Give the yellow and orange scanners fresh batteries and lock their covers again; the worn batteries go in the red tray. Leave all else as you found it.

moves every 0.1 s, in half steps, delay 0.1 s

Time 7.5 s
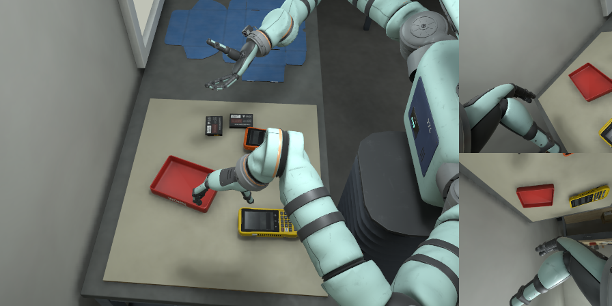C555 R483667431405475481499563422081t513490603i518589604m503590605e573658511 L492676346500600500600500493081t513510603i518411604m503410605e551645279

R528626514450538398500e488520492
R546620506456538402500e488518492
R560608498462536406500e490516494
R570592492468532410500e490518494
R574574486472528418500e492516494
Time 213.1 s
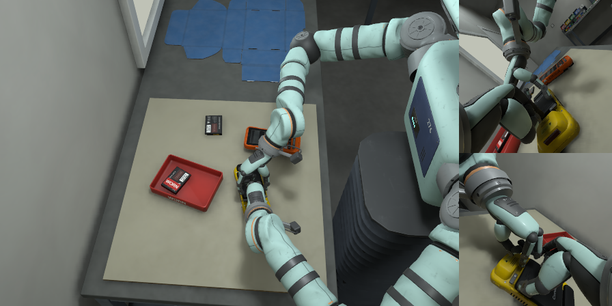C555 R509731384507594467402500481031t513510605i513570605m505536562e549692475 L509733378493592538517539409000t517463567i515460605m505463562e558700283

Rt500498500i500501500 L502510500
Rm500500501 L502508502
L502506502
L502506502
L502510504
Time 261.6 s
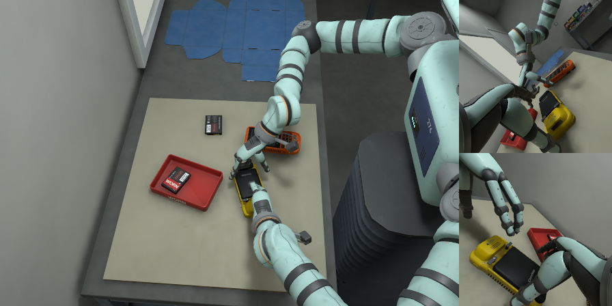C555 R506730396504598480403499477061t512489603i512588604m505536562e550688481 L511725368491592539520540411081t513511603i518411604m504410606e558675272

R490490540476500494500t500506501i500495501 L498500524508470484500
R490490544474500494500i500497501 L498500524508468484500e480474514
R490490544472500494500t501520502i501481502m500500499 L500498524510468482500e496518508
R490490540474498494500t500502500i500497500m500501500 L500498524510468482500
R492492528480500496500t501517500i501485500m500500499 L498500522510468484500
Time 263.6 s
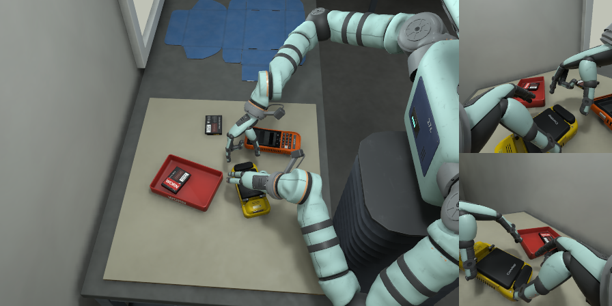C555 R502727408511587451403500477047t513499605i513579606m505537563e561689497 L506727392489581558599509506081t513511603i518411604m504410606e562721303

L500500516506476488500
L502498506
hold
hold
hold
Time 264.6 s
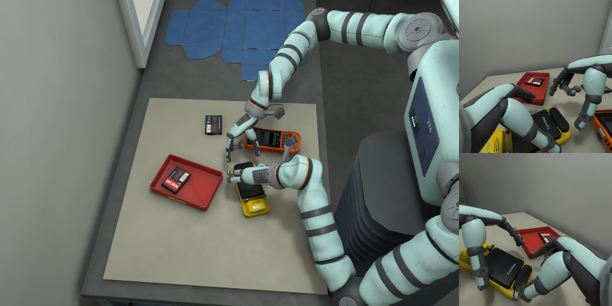C555 R502727408511587451403500477047t513499605i513579606m505537563e561689497 L505728395486579560597501523081t513511603i518411604m504410606e560722309

Le440412464
L502496500e444408474
Le458424484
L502496498
hold
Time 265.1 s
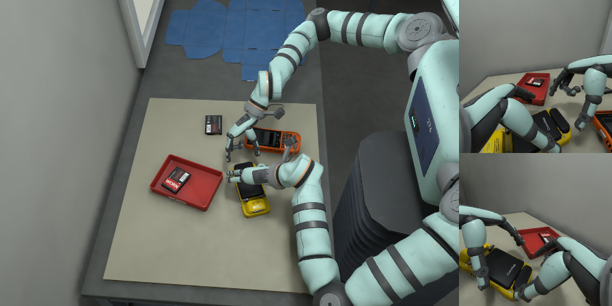C555 R502727408511587451403500477047t513499605i513579606m505537563e562689497 L505728395485579560597501523081t513511603i518411604m504410606e545700301

hold
L500522498e504508500
L500544496e510518498
L502542498502498500500e512520500
L502532498
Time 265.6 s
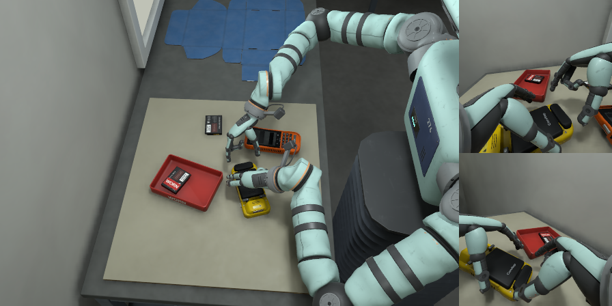C555 R502727408511587451403500477047t513499605i513579606m505537563e561689497 L505733395486579560597500523081t513511603i518411604m504410606e546700300

L502522500500500500500
L502512500
L502504500
R502498500
hold
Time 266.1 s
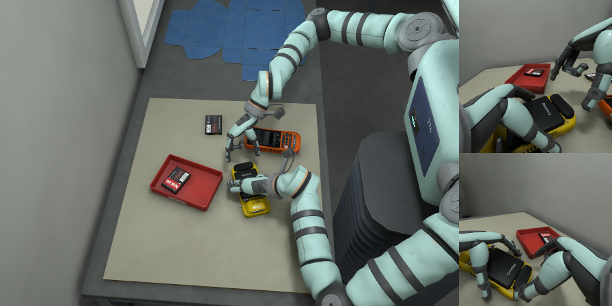C555 R502727408511587451403500477047t513499605i513579606m505537563e562689497 L505739395485579560597500524081t513511603i518411604m504410606e548703300

Lt500493501i500503501m500503499
Lt500487501i500508501m500508499
Lt500486501i500511501m500511500
Lt500499500i500512500m500512500
Lt500491501i500504501m500501500
Lt501470499i499514502m500506500
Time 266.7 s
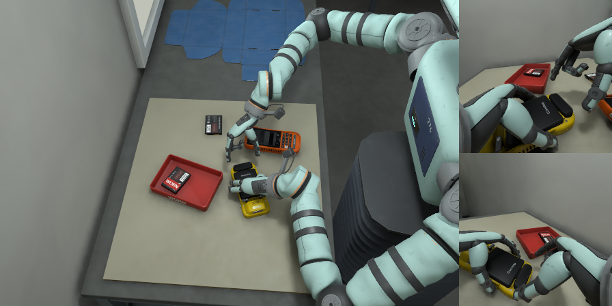C555 R502727408511587451403500477047t513499605i513579606m505537563e562689497 L505739395485579560597500524070t513502604i518419605m504418605e548703301

Lt503451492i499525501m500511500
Lt503450489i499531499m500515499
Lt504452488i499534497m500518498
L500498498m500519498
L502496498500502500500
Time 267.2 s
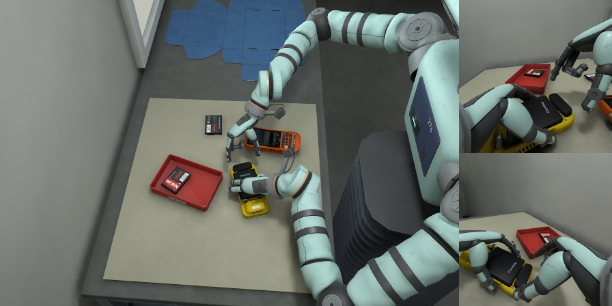C555 R502727408511587451403500477047t513499605i513579606m505537563e562689497 L505739395485579560597501524066t513498605i519420606m503418605e548703300

L504494498500508500500i498532497
R504496498 L508494496500514498500
R512500490500506500500 L512496496500518498500
R520506484500514500500 L512496498500518500500
R522510482500516500500 L512496496500518500500
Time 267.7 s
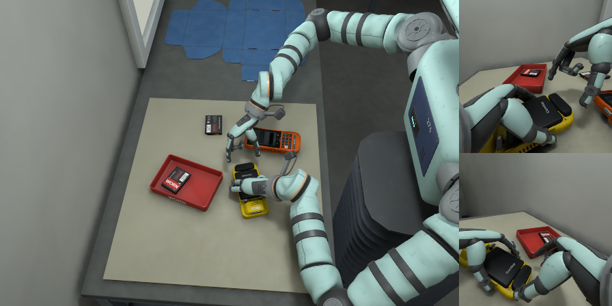C555 R503728407510587451402500479047t513499605i513579606m505537563e562690496 L506738394491579561599500514066t513498605i518420606m503418605e548701297

R522510480500516500500 L510496498500518498500
R522510482500518500500 L506498498
R520506482500516500500 L504502498500504500500
R514504490
R506500496500502500500
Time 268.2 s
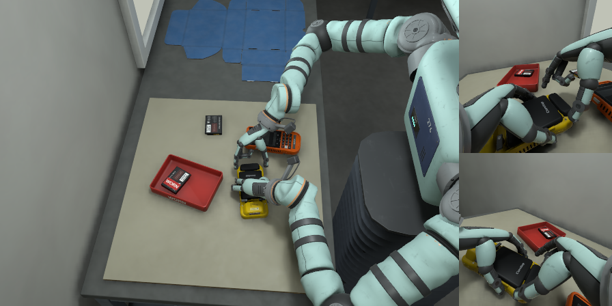C555 R508731402503587450400500495047t513499605i513579606m505537563e563697493 L508738394498579562600500503066t514498605i518420606m503418605e548698294

hold
L502500500
Lt502453488i498533497m502519498
hold
R498500496 L502502500t503443480i498541494m502524497
R492508490 L502504502t504441478i498543493m501525497
R492514488502498500500 L502506502t504441477
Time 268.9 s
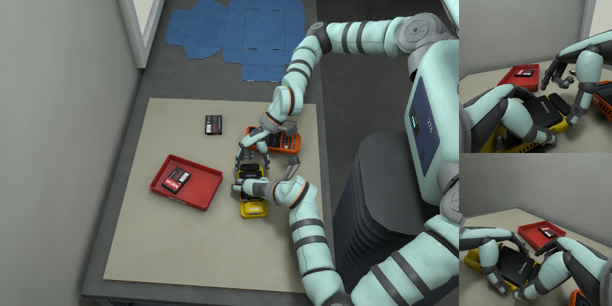C555 R508732402502587450400500496047t513499605i513579606m505537563e562698492 L508739394498578562600501503066t514497605i518420606m504418605e548698294

R496514490 L502508502
R500510496 L502510502t504444480i499541494m501523497
R500506498 L502512504t505441478i499543493m501525497
R500504500 L502514504
Le492496506
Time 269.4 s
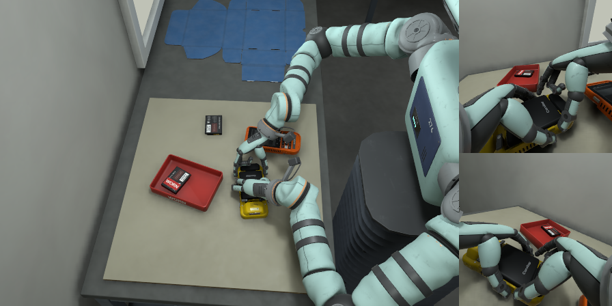C555 R507735399503587451400500495047t513499605i513579606m505537563e562700490 L508739394496578562600502503066t514498605i520420606m504418605e548699295

R500500502 L502514506t505440476m500524497
Rt500501500i500498500
Rt500504500i500496500
hold
Rt500503500i500496500
Rt500504500i500496500
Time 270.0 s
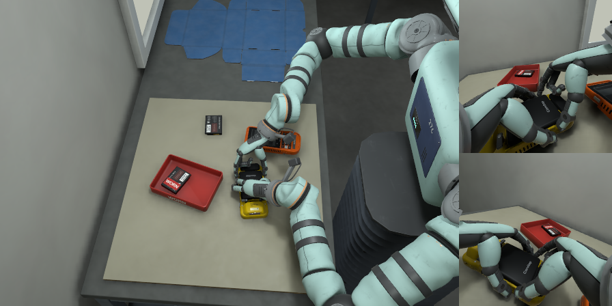C555 R507736399503587451400500495042t513502605i513575606m505537563e562701490 L508739394496578562600502503066t515498605i520420606m504418605e548698295

Rt501528498i502472497m500500498
Rt504550487i505452485m500500497
Rt506560477i507444474
Rt506559476m500500497
Rt506559474i508444471
Rt506557475i508443472m500500497
Rt505551481i506447479
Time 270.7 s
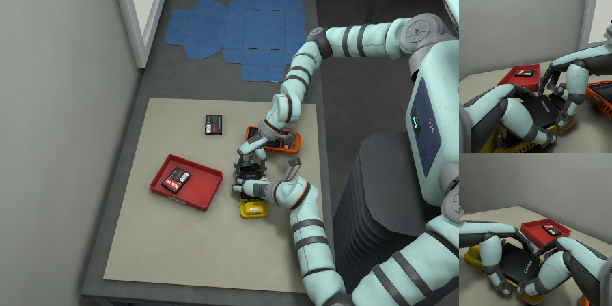C555 R508736399503587451400500495037t513507605i513575605m505537558e562701490 L508739394496578562600502503066t515497605i520420606m504418605e547698295

Rt504543487i505452486m500500497
Rt503536491i504459491
Rt502528495i502466495m500500498
Rt501521498i501475498m500500498
R498496502t500514499i500485499m500500498 L502514506
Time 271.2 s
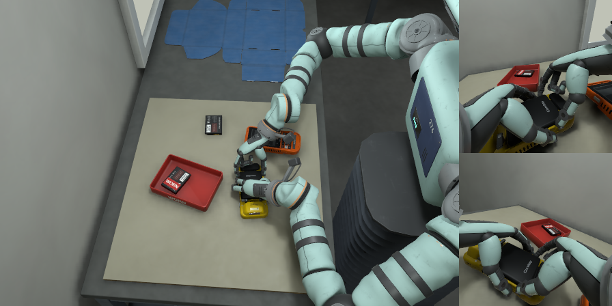C555 R507736399503587451400501495038t513505605i513573605m505537555e562700490 L508739394496578562600502503066t515498605i520420606m504418605e547698295

R500494502t500506500i500493500m500500498 L502516508
R500492504t501513500i501488500m500501498 L502518508
R500490504t501524498i502477498m500501500
R500490504t503538493i504464492
R500496504t501533491i503467490
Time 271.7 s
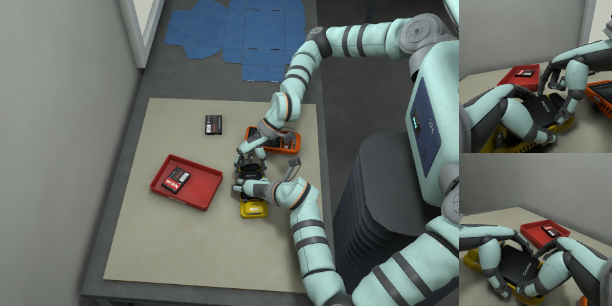C555 R507734399502587451400500495031t514509605i513568606m505538552e562700490 L508739394496578562600502503066t515497605i521420606m504418605e548699295

Rt501527494i502472493
R498494504t500518497i501480497
R500492506t500513498i501486498
R500492506t500509499i501490499
Rt499505499i500493499
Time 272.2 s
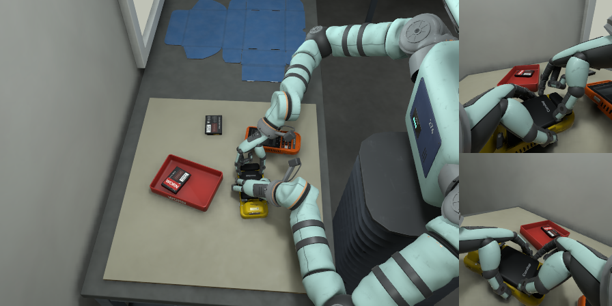C555 R507734399503587451400500495029t514511605i513567606m505538553e561699490 L508739394496578563600502503066t515498605i521420606m504418605e548699295

Rt499496500i499506500m500499510
Rt499490501i499512501
R498498504t500490501i500512501m500499507
Rt500493500i500507500m500500502
R500498502
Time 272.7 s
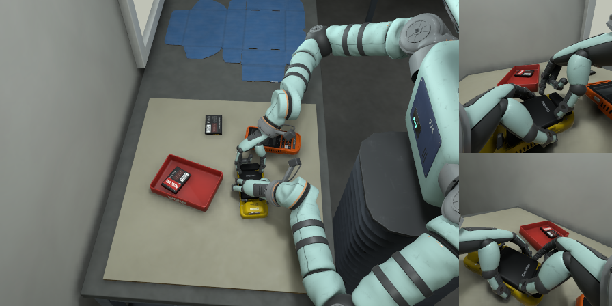C555 R507733400503587451400500495031t513510605i513570606m505537562e561699490 L508739394496578562600502503066t515498605i521420606m504418605e548699295

hold
L500498502500500500500
hold
R500498502
hold
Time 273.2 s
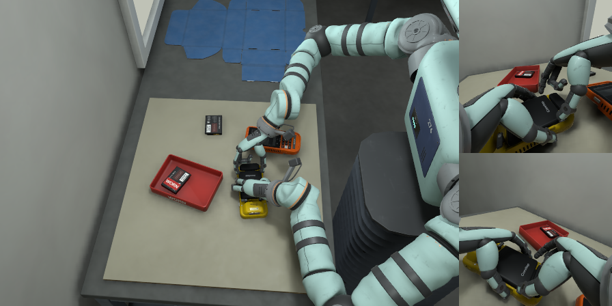C555 R507733400503587451400500495035t513507604i513572605m505536562e561699490 L508739394495578563600503503065t515497605i520420606m504418605e548699294

hold
R504500500500500498500t500496500i500503500 L502504502
R504502498500502494500t500494500i500506500 L502506504
R502506498 L502510504
R500510498 L500512504
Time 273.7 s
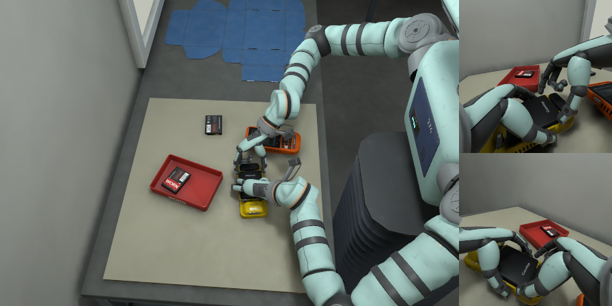C555 R507733400504587451400502495038t512505605i513574605m505536562e561699490 L508739394495578563600503503066t514497605i520420606m504418605e548699295

R500510500 L500514506
R500508502 L500516506
R500506502 L502518506
R500504500 L502520508
hold
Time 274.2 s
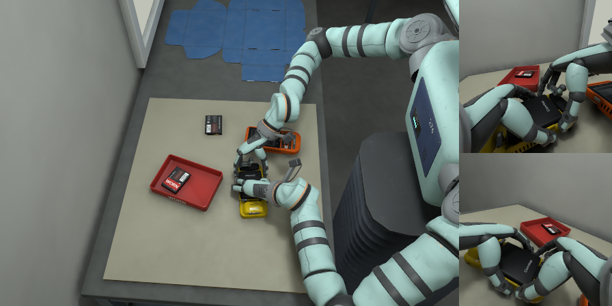C555 R507736400504587451400503496045t513500604i513579605m505536562e562700489 L508739394495577563600504503065t516497605i521420606m504418605e548700295

Ri500499500
hold
L500518508
Rt500503500i500498501
Rt500505500
Ri500498500
Rt500505501i500492501
Rt500505501m500500499
Rt500506500i500491500m500500498
hold
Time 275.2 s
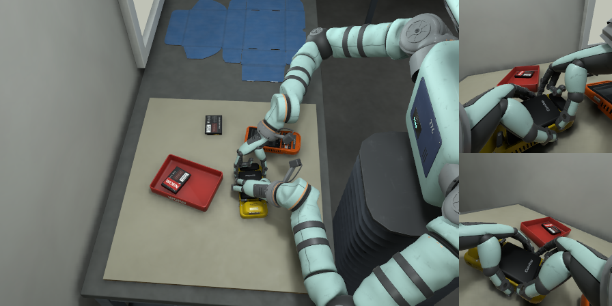C555 R507736399504587451400502496040t513505605i512578606m505536562e562701489 L508739394495577563600504503065t516497605i521420606m504418605e548700295

hold
hold
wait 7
R500498502 L500520508
R500496502
R498494502t500507500i501490501
